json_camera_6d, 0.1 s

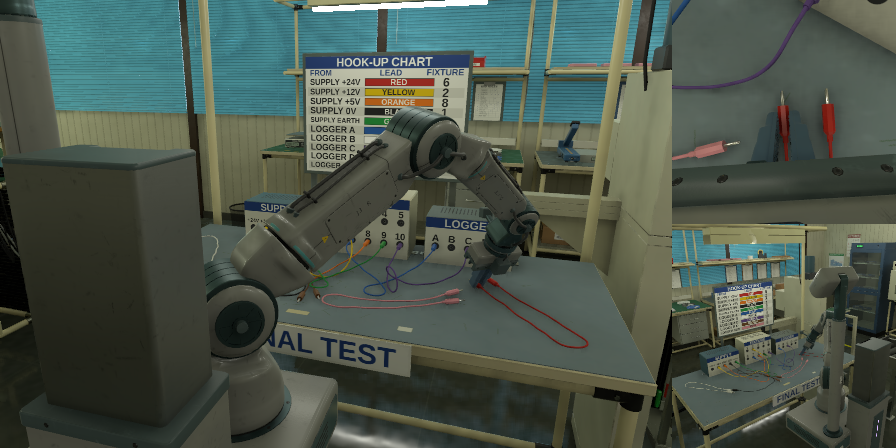R 337 135 1152, -15 70 70, 95 -9 30, 10. Base. Camera 466, 0 -96 -28
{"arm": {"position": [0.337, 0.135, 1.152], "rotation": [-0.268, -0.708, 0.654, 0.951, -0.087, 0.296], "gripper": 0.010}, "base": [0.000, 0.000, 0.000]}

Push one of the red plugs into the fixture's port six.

{"arm": {"position": [0.337, 0.121, 1.148], "rotation": [-0.269, -0.707, 0.654, 0.951, -0.088, 0.295], "gripper": 0.000}, "base": [0.000, 0.000, 0.000]}
